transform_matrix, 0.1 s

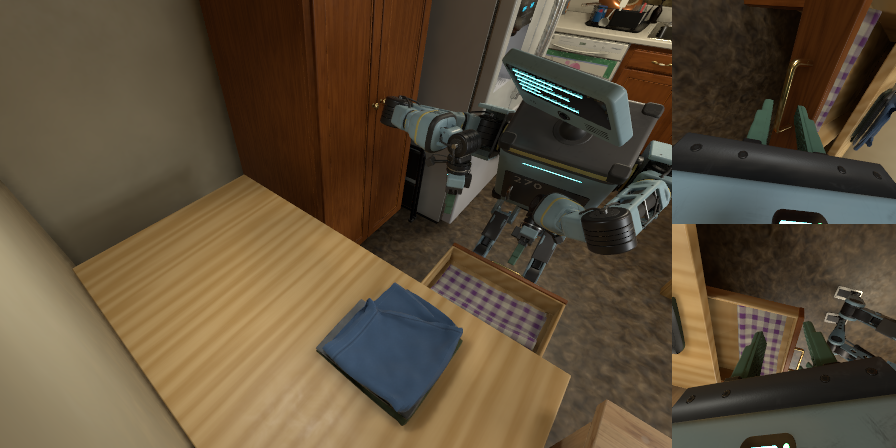R 410 -212 944, 13 6 -99, -92 -37 -14, 49. L 323 23 756, 69 -3 -72, 72 -2 69, 29. Base. Camera 1262 33 1644, -55 -47 -69, -63 78 -2
right matrix: 0.372 -0.920 0.125 0.410 -0.928 -0.367 0.059 -0.212 -0.009 -0.138 -0.990 0.944; gripper: 0.049
left matrix: 0.040 0.722 0.691 0.323 0.999 -0.022 -0.035 0.023 -0.010 0.692 -0.722 0.756; gripper: 0.029
base: 0.000 0.000 0.000

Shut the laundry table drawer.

right matrix: 0.390 -0.913 0.123 0.406 -0.921 -0.385 0.061 -0.218 -0.008 -0.137 -0.991 0.944
left matrix: 0.040 0.708 0.705 0.327 0.999 -0.023 -0.034 0.021 -0.008 0.706 -0.709 0.747
